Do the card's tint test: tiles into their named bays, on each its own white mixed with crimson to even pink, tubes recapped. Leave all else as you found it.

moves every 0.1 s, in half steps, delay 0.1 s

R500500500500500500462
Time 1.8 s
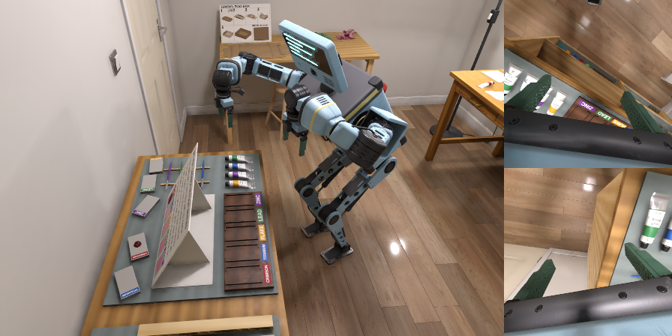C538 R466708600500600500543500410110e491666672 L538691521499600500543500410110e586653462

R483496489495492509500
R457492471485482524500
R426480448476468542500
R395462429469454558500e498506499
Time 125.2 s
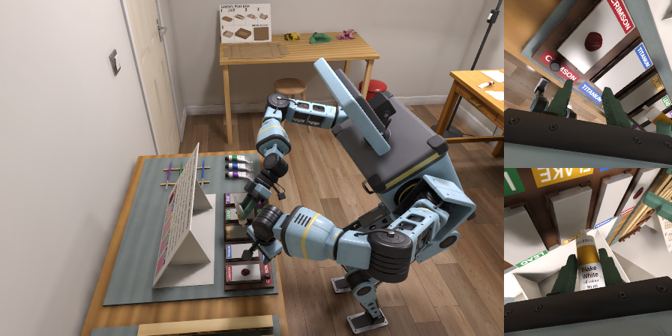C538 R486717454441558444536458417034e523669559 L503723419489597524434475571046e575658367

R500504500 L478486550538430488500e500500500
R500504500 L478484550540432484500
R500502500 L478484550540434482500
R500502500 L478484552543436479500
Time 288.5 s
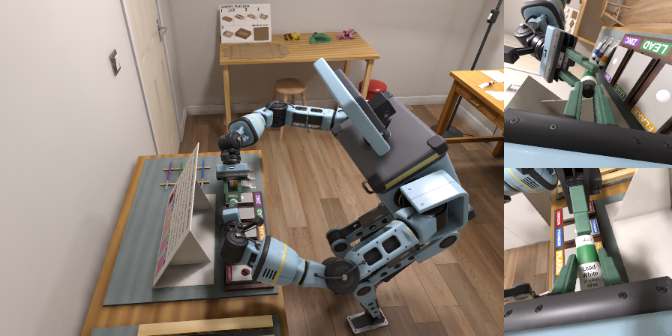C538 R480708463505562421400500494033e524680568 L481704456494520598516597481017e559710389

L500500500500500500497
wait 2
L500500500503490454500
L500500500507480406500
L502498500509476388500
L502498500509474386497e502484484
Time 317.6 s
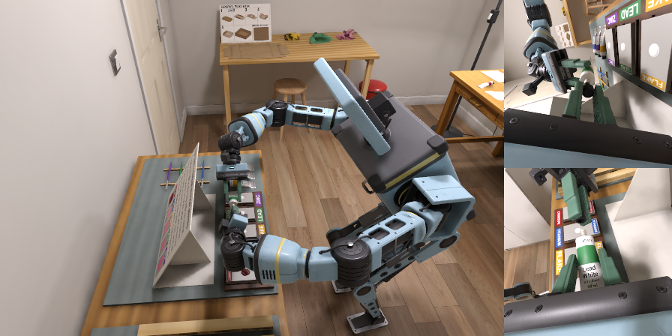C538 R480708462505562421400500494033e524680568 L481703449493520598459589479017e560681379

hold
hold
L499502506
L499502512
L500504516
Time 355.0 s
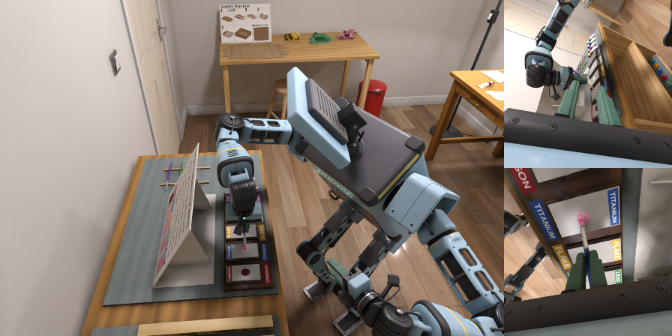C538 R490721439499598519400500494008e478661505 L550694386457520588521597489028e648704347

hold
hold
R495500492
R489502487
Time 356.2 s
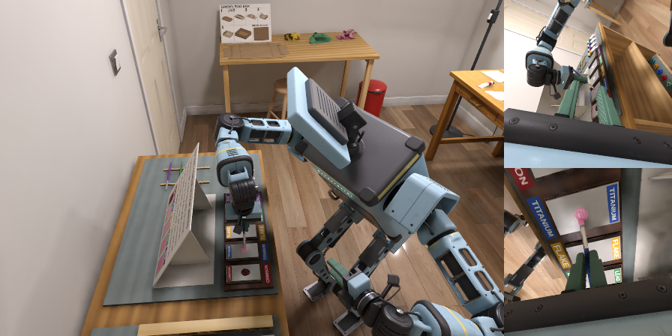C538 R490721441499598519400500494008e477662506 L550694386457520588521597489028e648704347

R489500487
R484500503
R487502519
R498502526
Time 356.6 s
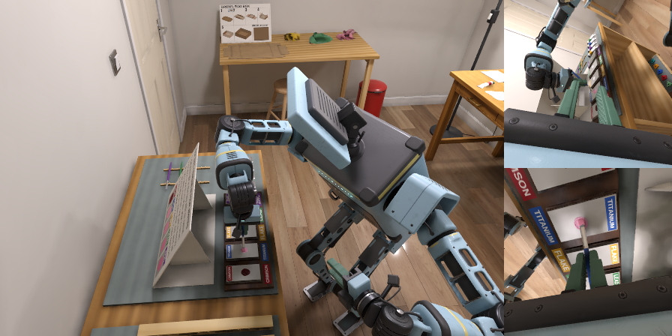C538 R488721439499598519400500494008e477662505 L550694386457520588521597489028e648704347

R510500519
R514500505
R513500487
R506500475
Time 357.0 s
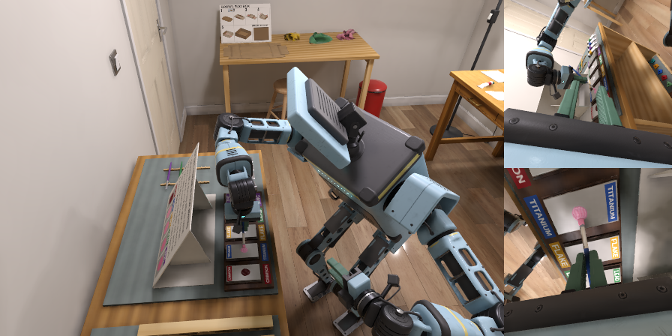C538 R489721442499598519400500494008e477662507 L550694386457520588521597489028e648704347

R496500478
R487500489
R485502507e499494508
R488502521
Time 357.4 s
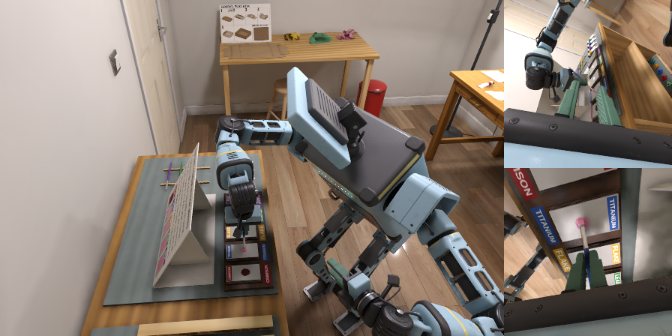C538 R489721438499598519400500494008e478663504 L550694386457520588521597489028e648704347

R500500526
R512500521
R516500503
R515500483
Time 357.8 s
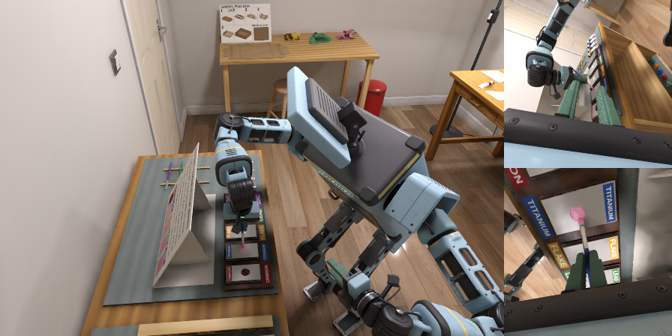C538 R489721442499598519400500494008e477661508 L550694386457520588521597489028e648704347

R504500472
R492500475
R485502493
R483502511
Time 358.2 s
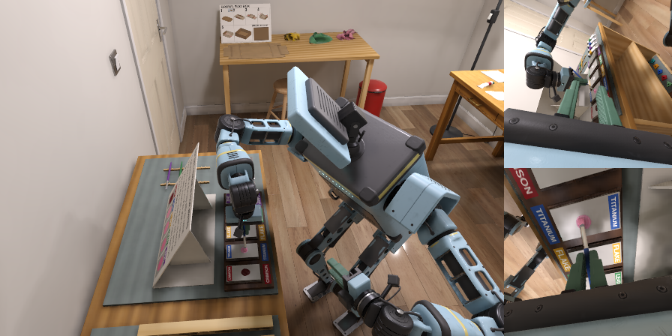C538 R490721438499598519400500494008e478662504 L550694386457520588521597489028e648704347

R490500525
R502500530
R513500517
R518500499
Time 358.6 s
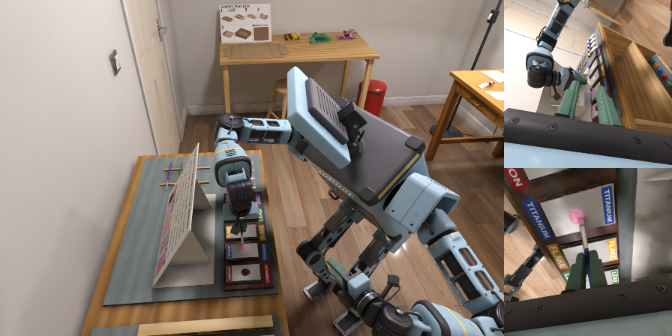C538 R488721442499598519400500494008e477662508 L550694386457520588521597489028e648704347

R512500479
R504500470
R490500479
R481502493
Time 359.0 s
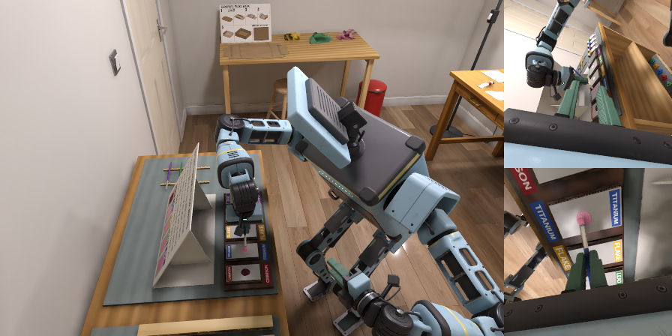C538 R490721439499598519400500494008e478662504 L550694386457520588521597489028e648704347

R483502515
R492500531
R504500530
R515500517
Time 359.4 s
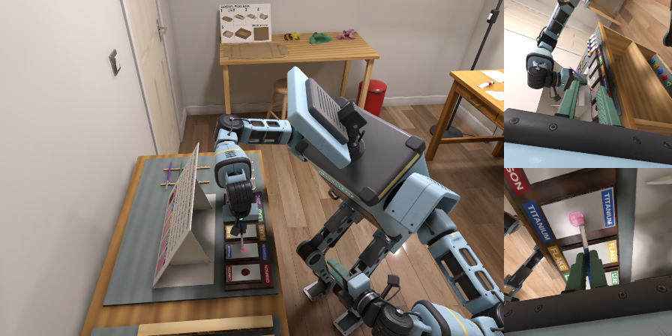C538 R488721441499598519400500494008e477663507 L550694386457520588521597489028e648704347

R519500492
R514500473
R499502468e510496473
R486500477
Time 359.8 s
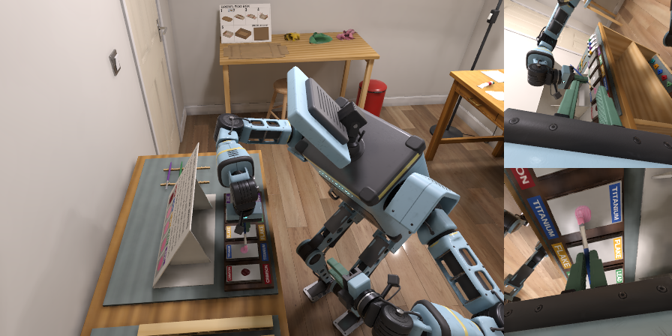C538 R491721441499598519400500494008e477662506 L551694386457520588521597489028e648704347

R480500500
R481502518
R489502517
R496500506
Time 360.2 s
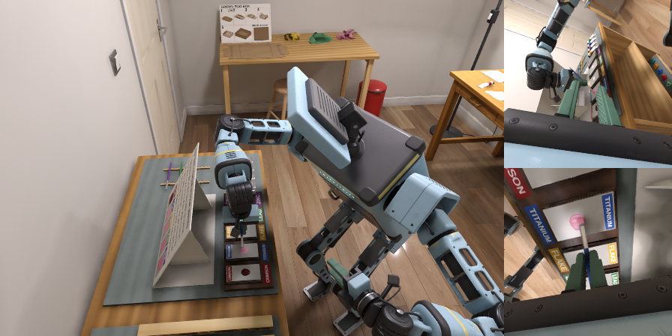C538 R487722440499598519400500494008e477662506 L550694386457520588521597489028e648704347

hold
hold
R505500516
R514500525
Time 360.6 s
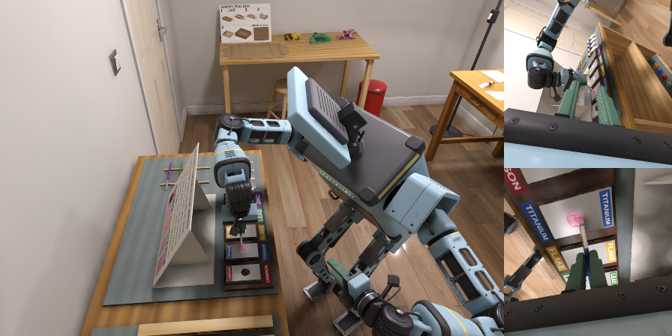C538 R487722440499598519400500494008e477662506 L550694386457520588521597489028e648704347

R519500513
R519500488
R510500471
R497500466
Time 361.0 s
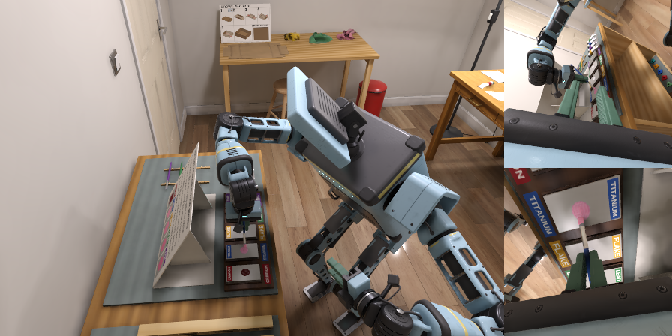C538 R490722442499598519400500494008e477662508 L550694386457520588521597489028e648704347

R484500481
R480502504
R484502525
R497500536
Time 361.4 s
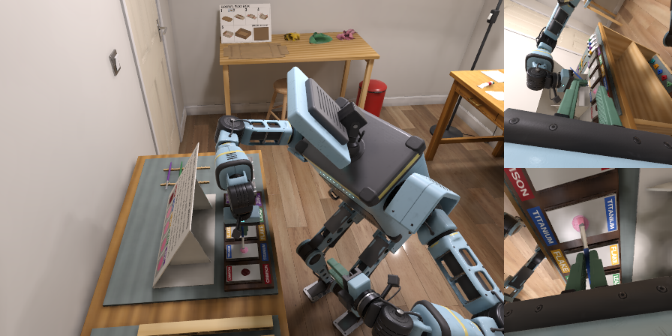C538 R488722438499598519400500494008e478663504 L551694386457520588521597489028e648704347

R510500527
R521500508
R519500482
R511500465
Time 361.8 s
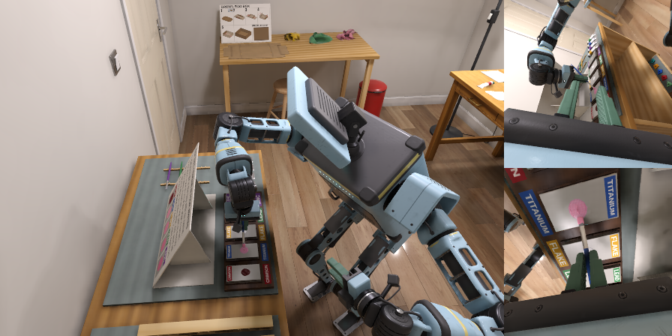C538 R489722444499598519400500494008e476662509 L550694386457520588521597489028e648704347

R495500468
R481500483
R479500508e497498512
R484502529e492492531
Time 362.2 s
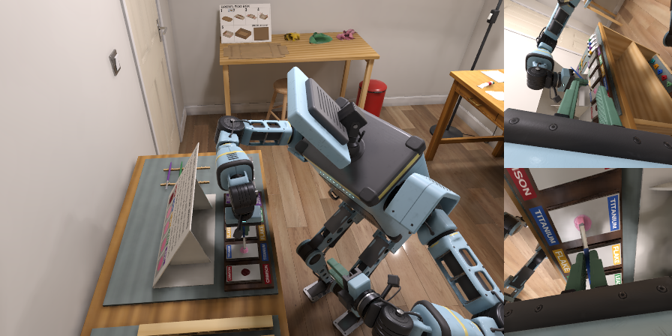C538 R489722438499598519400500494008e478663504 L551694386457520588521597489028e648704347

R501500536
R514500529
R522502502
R518500476
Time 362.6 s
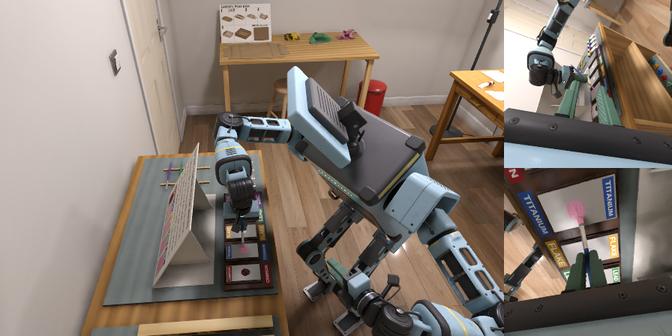C538 R489722444499598519400500494008e476662510 L550694386457520588521597488028e648704347

R505500463
R491500467
R481502489
R477502514
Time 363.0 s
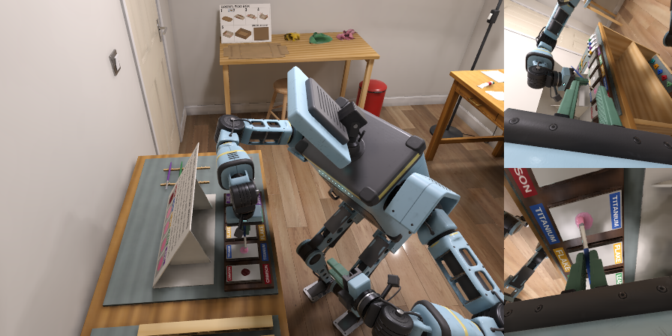C538 R490722438499598519400500494008e478662504 L550694386457520588521597489028e648704347

R487500533
R503500540
R518500523
R524500498
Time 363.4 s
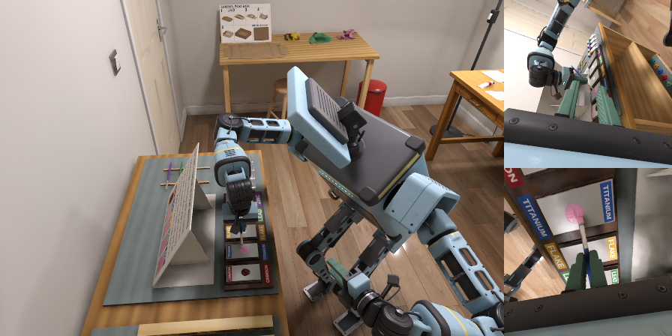C538 R488722444499598519400500494008e476662509 L550694386457520588521597489028e648704347

R518500472
R503500460
R488500471
R477500492
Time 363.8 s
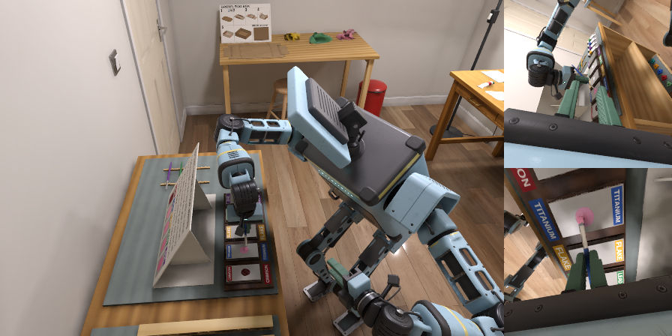C538 R490722439499598519400500494008e478663504 L551694386457520588521597489028e648704347

R479500520
R489500539
R507500538e493490535
R520500521
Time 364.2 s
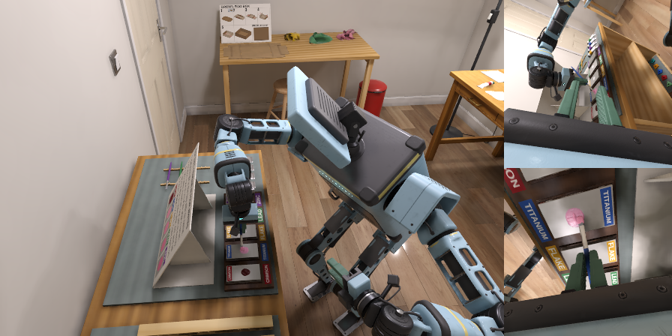C538 R487722442499598519400500494008e476663508 L550694386457520588521597489028e648704347

R523500490
R517502467
R499502460
R484500471
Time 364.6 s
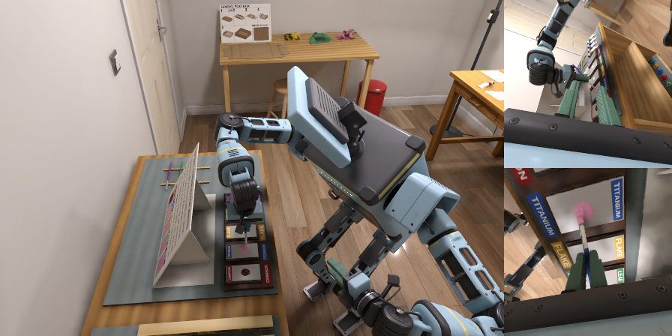C538 R491722442499598519400500494008e477662507 L551694386457520588521597489028e648704347

R476500500
R478500526
R493500539
R511500537
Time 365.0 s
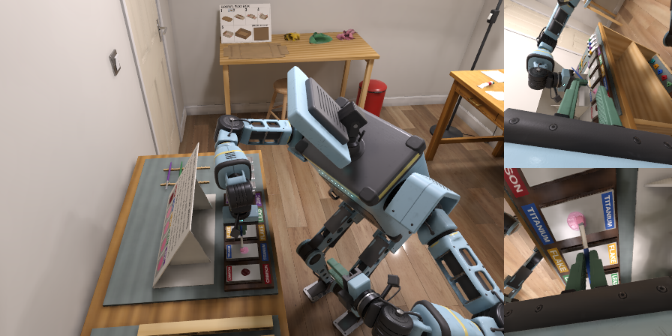C538 R487722441499598519400500494008e477663506 L550694386457520588521597489028e648704347

R521500514
R523500488
R517500485
hold
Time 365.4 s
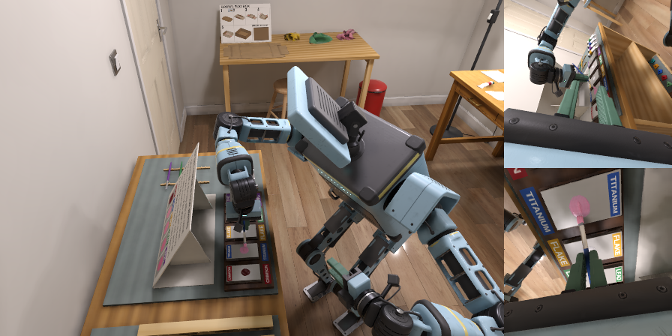C538 R490722444498598519400500494008e476662509 L550694386457520588521597489028e648704347

R500500500
hold
R500500496
R496500478
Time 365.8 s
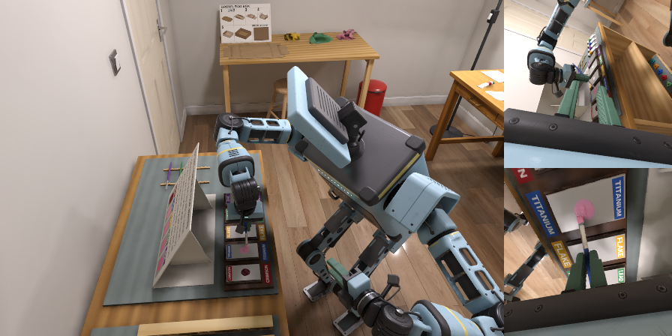C538 R491723443499598519400500494008e477662508 L550694386457520588521597489028e648704347

R491502463
R484502475
R478500502
R482500531e492492531
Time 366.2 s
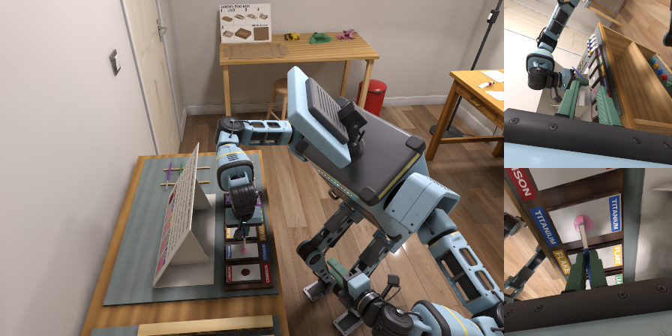C538 R489723438499598519400500494008e477663504 L551694386457520588521597489028e648704347

R496500544
R513500533
R521500510
R518500478
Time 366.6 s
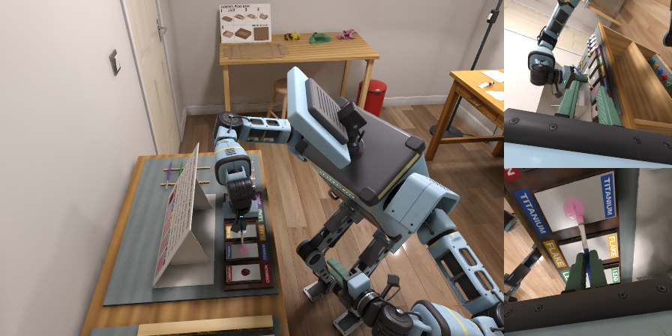C538 R488723445499598519400500494008e476662510 L550694386457520588521597488028e648704347

R511500459
R495502462
R480502479
R479500512
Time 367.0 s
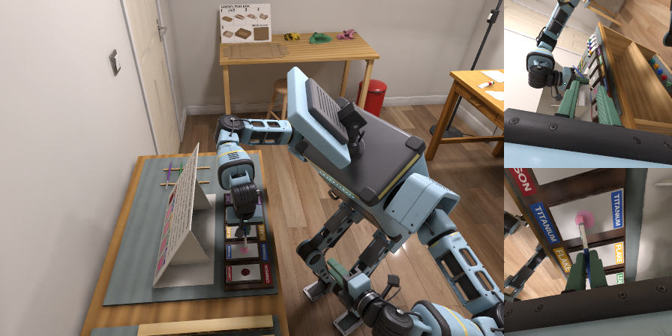C538 R490723439499598519400500494008e478662504 L551694386457520588521597489028e648704347

R487500535
R499500540
R513500531
R520500502
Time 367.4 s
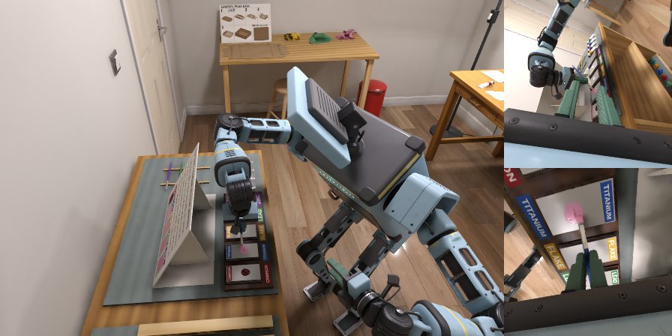C538 R487723444499598519400500494008e476663509 L550694386457520588521597489028e648704347

R518500474
R505502459
R493502462
R485500487
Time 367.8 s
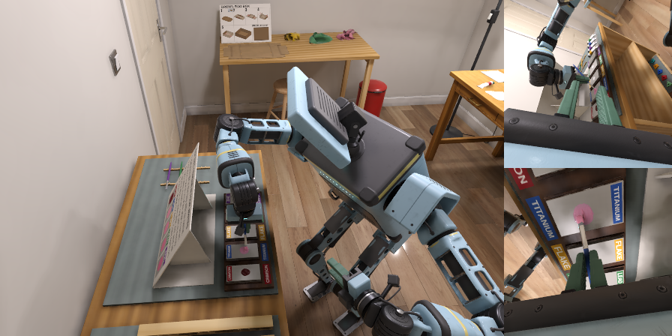C538 R490723439499598519400500494008e478663504 L551694386457520588521597489028e648704347

R481500516
R489500537e491492537
R501500542
R512500523
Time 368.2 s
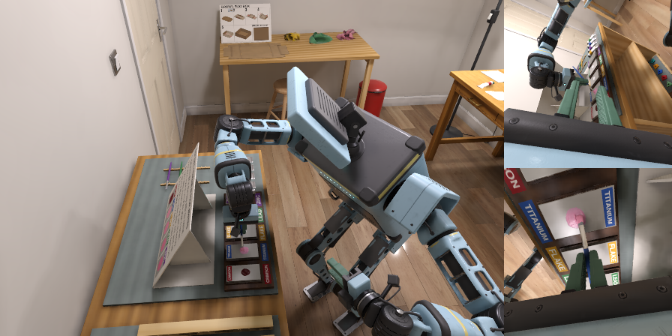C538 R487723442499598519400500494008e477663508 L550694386457520588521597489028e648704347

R516500497
R512500471
R505502457
R494502470
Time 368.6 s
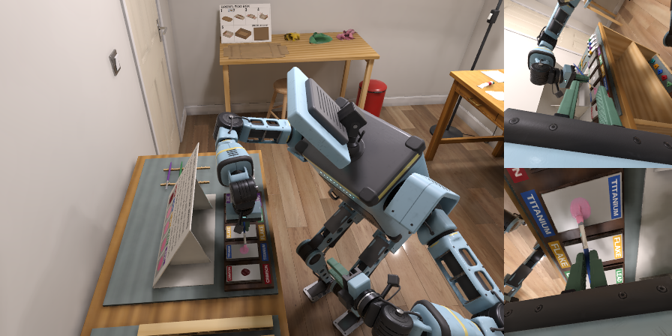C538 R490723442499598519400500494008e477662508 L550694386457520588521597489028e648704347

R485500493
R488500521
R493500539
R503500536
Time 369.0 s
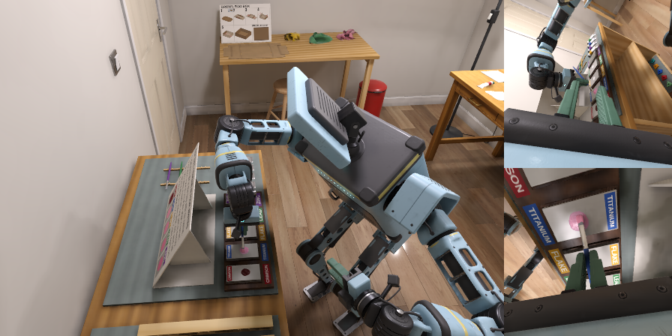C538 R488723440499598519400500494008e477663506 L550694386457520588521597489028e648704347

R510500519
R511500489
R507500467
R501502462
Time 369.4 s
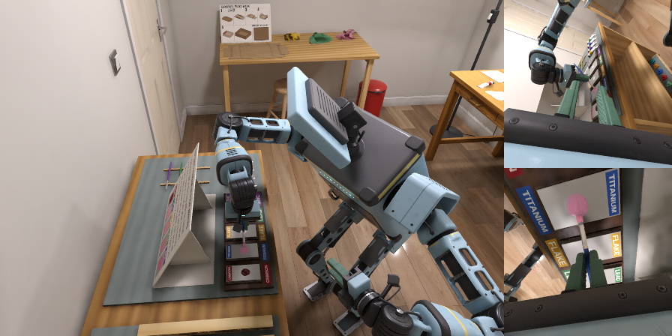C538 R489723444499598519400500494008e476663509 L550694386457520588521597488028e648704347

R496500472
R492500501
R492500527
R495500539e491494537
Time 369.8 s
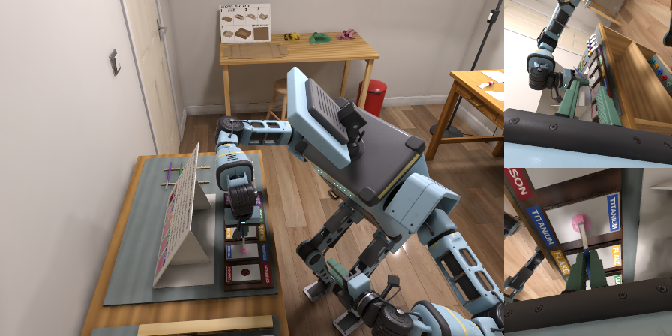C538 R489723439499598519400500494008e477663505 L551694386457520588521597489028e648704347

R501500534e494490531
R505500512
R507500487
R505490484
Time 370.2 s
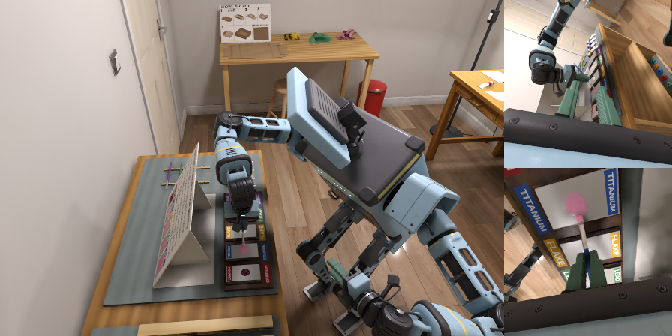C538 R489723445499598519400500494008e476662509 L550694386457520588521597489028e648704347

R497482490
R470476496
R448478500
R460486501
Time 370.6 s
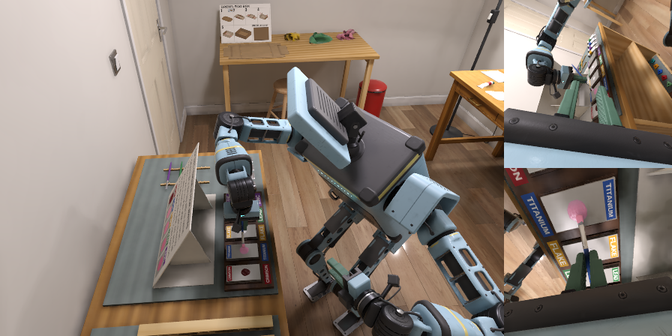C538 R487720443499598519400500494008e477661509 L551694386457520588521597489028e648704347

hold
hold
R500500500
R498498500
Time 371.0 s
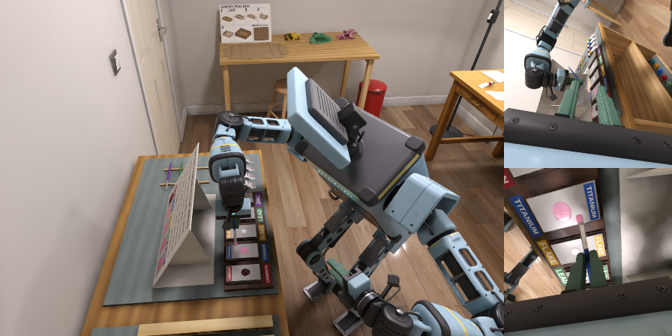C538 R482718443499598519400500494008e477661510 L551694386457520588521597489028e648704347

R498486506
R498474520496500500500
R492476553490500499500
R487484587484500499500
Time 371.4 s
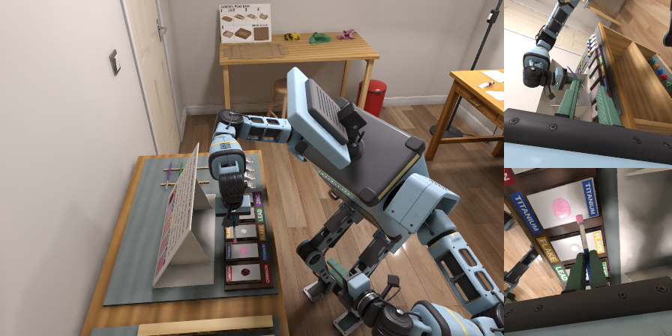C538 R481715445498598518400500494008e476660512 L550694386457520588521597489028e648704347

R485490610482500499500e491504643
R485494616480500498500e504512654
R485498618480500498500
R483500620480500498500
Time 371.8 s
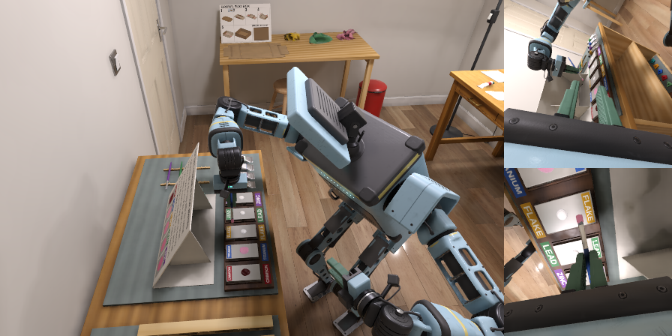C538 R478713466499600504400500493008e475661541 L550694386457520588521597489028e648704347

R483498618480500498500
R483498618480502498500
R483498620480500500500
R481498618480500500500
